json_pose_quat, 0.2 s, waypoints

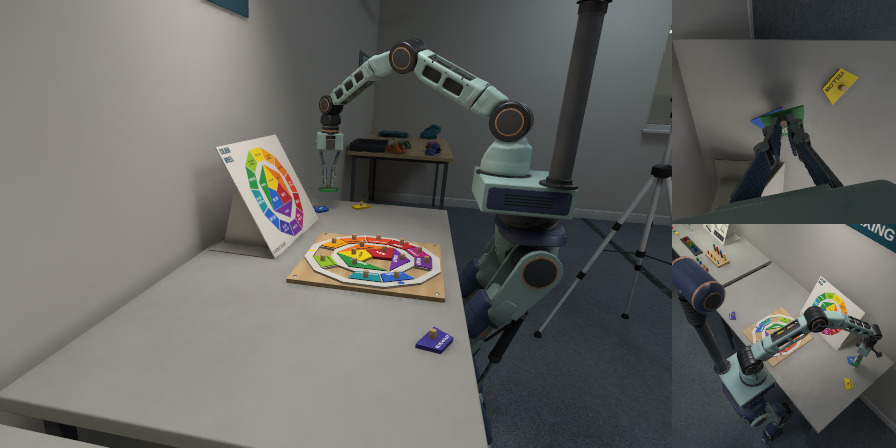R 600 -266 104, 0 0 -100, -96 -27 0, 11. Base. Camera 259 1293 427, 18 -94 -29, -98 -20 4
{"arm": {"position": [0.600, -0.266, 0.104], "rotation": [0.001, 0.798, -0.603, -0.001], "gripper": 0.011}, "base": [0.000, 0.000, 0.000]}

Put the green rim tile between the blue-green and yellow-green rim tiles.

{"arm": {"position": [0.584, -0.207, 0.106], "rotation": [0.001, 0.859, -0.512, -0.009], "gripper": 0.000}}
